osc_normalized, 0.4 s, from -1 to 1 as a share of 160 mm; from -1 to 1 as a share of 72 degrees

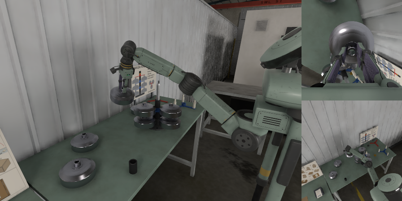R 899 65 304, 35 -20 -92, 80 -45 40, 28. Base. Camera 266 798 568, 49 -81 -33, -85 -52 2

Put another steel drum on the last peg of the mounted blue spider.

[0.034, -0.581, 0.067, -0.002, -0.003, -0.004, 0.75, 0.000, 0.000, 0.000]
